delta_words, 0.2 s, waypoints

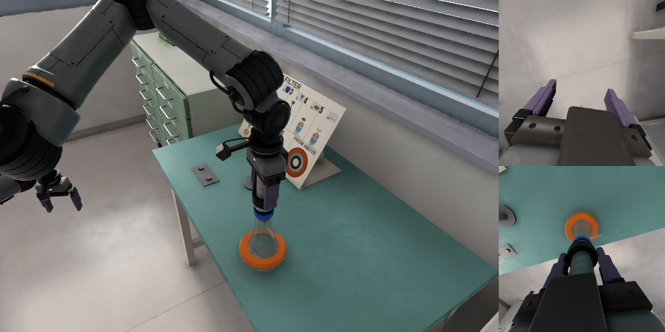R 29 504 535, -1 100 0, 38 0 -92, 55. L -681 840 830, 0 100 0, 100 0 7, 94. Base. Camera 1478, -1 62 78, 100 1 0

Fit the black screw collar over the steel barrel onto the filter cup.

R down 6 away 2 cw 23 close 10 L right 0 B500500500
